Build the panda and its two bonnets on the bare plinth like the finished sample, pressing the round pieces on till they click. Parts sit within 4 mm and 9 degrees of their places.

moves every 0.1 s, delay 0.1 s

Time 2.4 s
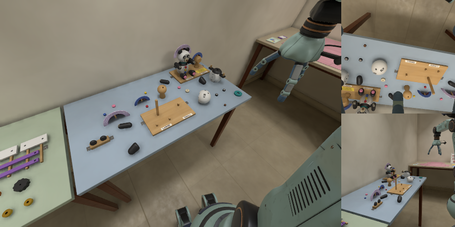C550 R591570347500600500403500475142t500418647i571541647m429541647e557508268 E487550

hold
B503498502
B512495508
B523490517
B534484525
B544480531
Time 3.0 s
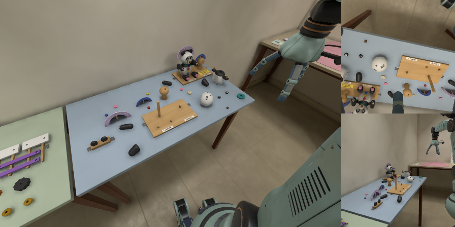C550 R591569347500600501403500475142t500418647i571541647m429541647e557508266 E487550

B551477536
B555476540
B557475542
B558475542
B554477539
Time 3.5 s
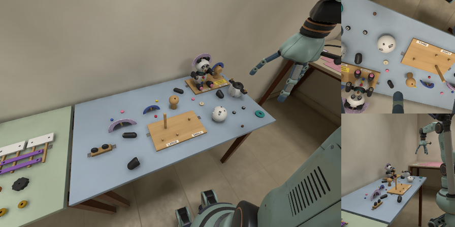C550 R591570347500600501403500475142t500418647i571541647m429541647e556508264 E487550

B549479535
B542481530
B532485524
B522490516
B510496508
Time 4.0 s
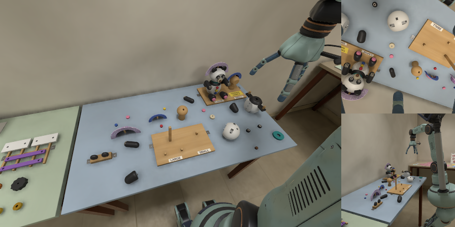C550 R591570347500600500403500475142t500418647i571541647m429541647e556508265 E487550

hold
hold
hold
hold
hold
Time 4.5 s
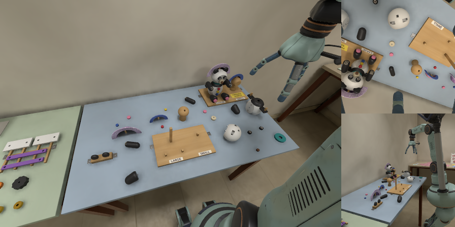C550 R591570347500600501403500475142t500418647i571541647m429541647e556508268 E487550

hold
hold
hold
R489511506500498500500
R477522512500496500500t500505500i495497500m505497500
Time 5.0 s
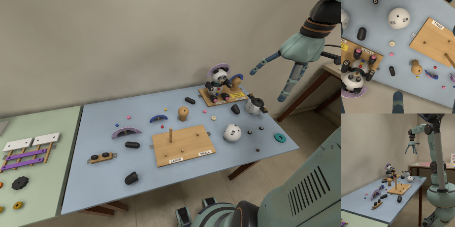C550 R591570347500600501403500474142t500418647i571541647m429541647e556508268 E487550

R469529516500494500500t500512500i490494500m510494500
R465533518500492500500t500511500i490494500m510494500
R463535519500491500500t500509499i491495499m509495499
R463535519500491500500t500506500i491495500m509495500
R463535519501491501500t500505500i490495500m510495500
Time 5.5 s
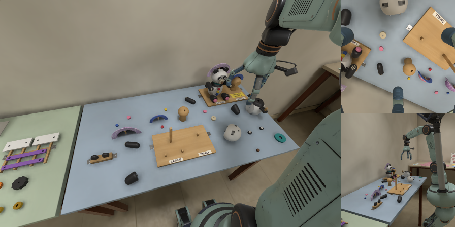C550 R572588356500600500408500461118t500432647i558533647m442533647e555509272 E487550

R463535519501490501500t500506500i490494500m510494500
R463535519500490500500t500507500i492495500m508495500
R463536519500490500500t500508500i496498500m504498500
R463535519501490501500t500508500i498499500m502499500
R463535519501491501500t500499500i495497500m505497500
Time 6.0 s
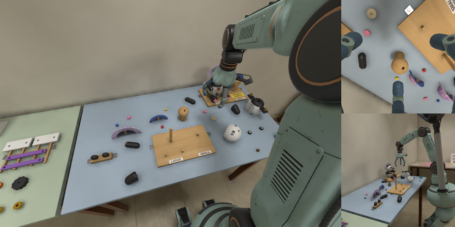C550 R552607366501600499417500445094t500443647i546527647m454527647e553513284 E487550

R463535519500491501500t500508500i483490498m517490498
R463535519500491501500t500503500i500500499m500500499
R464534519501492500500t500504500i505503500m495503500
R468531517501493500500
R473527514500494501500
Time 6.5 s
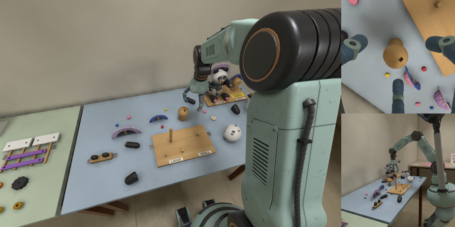C550 R531626376501600499427500432085t500448647i543525646m457525646e546522299 E487550

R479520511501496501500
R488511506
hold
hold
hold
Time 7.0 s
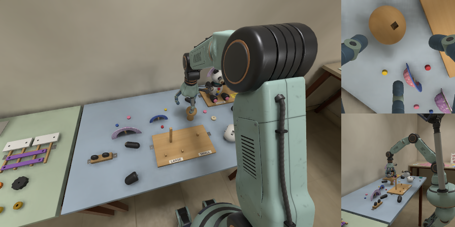C550 R524633379500600500430500428088t500448647i545526647m455526647e541528306 E487550

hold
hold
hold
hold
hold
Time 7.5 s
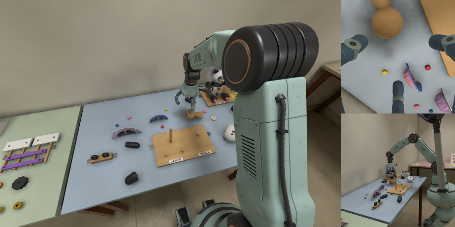C550 R524633379500600500430500428088t500448647i545526647m455526647e541528306 E487550

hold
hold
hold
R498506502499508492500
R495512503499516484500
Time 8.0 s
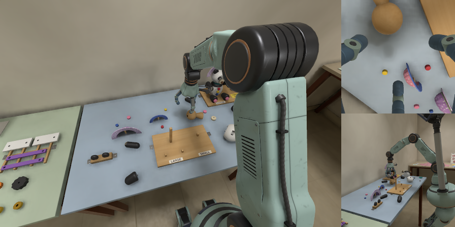C550 R524633379501600500429501429088t500448647i545526647m455526647e541528306 E487550

R494513504500519481500
R495512504501519481500
R496512503503518480500
R496512503504518480500t500505500i496497500m504497500
R495511503506518480500
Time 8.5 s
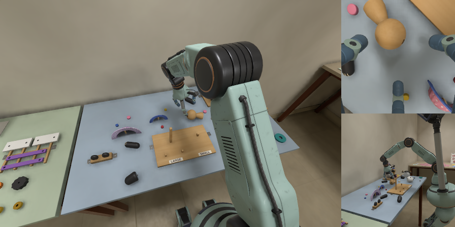C550 R522640381536593496415531458088t500448647i545526647m455526647e530538313 E487550

R495512503507517480500t500505500i496497500m504498500
R496512503508516480500i496498500m504498500
R496513503509516480500t500510498i487493498m513493498
R495514503510515480500t500504499i495498499m505497499
R495514503510512481500t500498500i502501500m498501500
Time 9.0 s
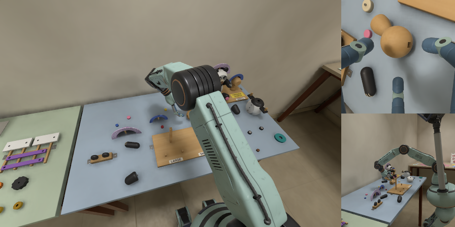C550 R520646383566575493425565492065t500459646i535520646m465520646e518556320 E487550

R498509502506507488500
hold
hold
R500500499500500500500
hold
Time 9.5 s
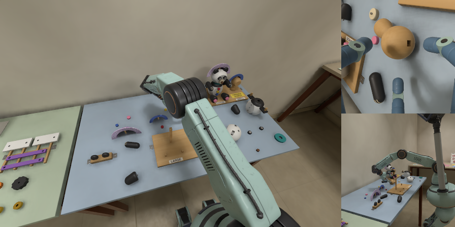C550 R520649383575565492435576504074t500455646i539522646m461522646e513567323 E487550

R501502500
R509508499
R516515498
R520518498
R521519498501501500500
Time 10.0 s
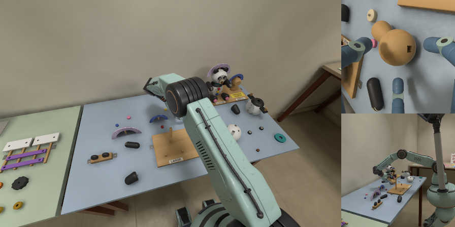C550 R524653383575565492435576504074t500455646i539522646m461523646e514567324 E487550

R518516498
R512511498
R506505499
hold
hold
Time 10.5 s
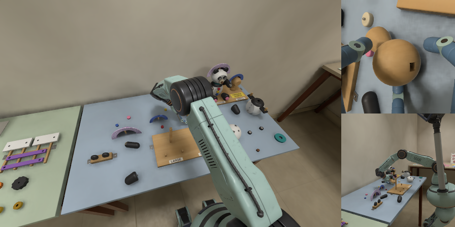C550 R531660382575565492435576506074t500455646i539522646m461523646e517568326 E487550

Rt500506500i495497500m505497500
Rt500512500i490494500m510494500
Rt500512500i490494500m510494500
Rt500502500i497499500m502499500
Rt500507497i491495497m510495497
Rt500516495i481489493m520489493
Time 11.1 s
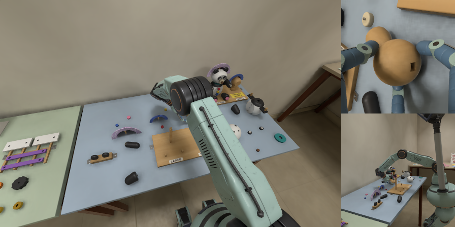C550 R531659382575565492435576506056t500463647i531518646m468518646e517568326 E487550

Rt500522492i475485488m526485488
Rt500520493i475486489m524485489
hold
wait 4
R500498500
R500496500
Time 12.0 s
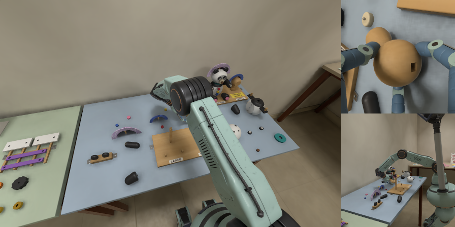C550 R531659382575565492435576506051t500466646i529516645m471517646e517568325 E487550

R500493500
R500492500
R500495500
R500498500
hold
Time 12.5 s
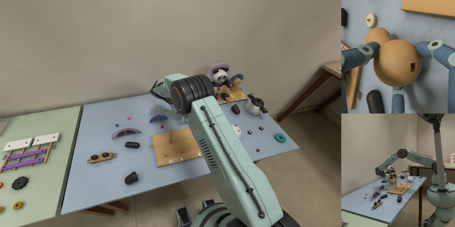C550 R531657382575565492435576505051t500466646i529516645m471517646e518566325 E487550

hold
R500487497502502500500
R500476495506504500500
R501478492513510500500
R501486490520515499500
R500490490523518499500
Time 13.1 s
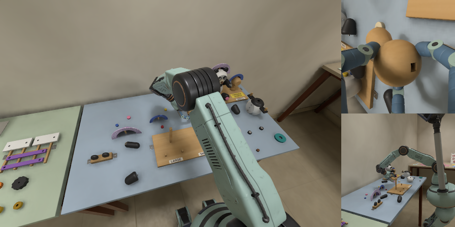C550 R532649380574567493436573524051t500466646i529516645m471517646e519558322 E487550

R500491489524519500500
R500492489524519501500
R501492490523519501500
R501493490523519501500
R500493490523520502500
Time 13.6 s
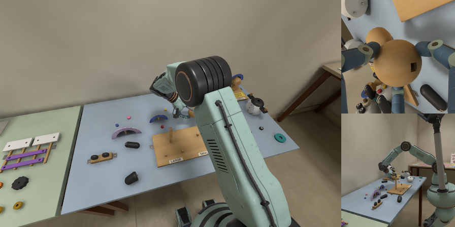C550 R532644374571570498453550573051t500466646i529516645m471517646e521548316 E487550

R500493489522520502500
R501494489522520502500
R501495490522520502500
R501495490522521503500
R500494490522521503500
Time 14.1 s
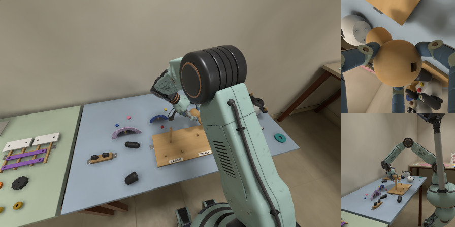C550 R532641368567574502485511598051t500466646i529516645m471517646e523539311 E487550

R500494490521521503500
R501494490521521504500
R501494490521521504500
R501495490520522504500
R500495490520522504500
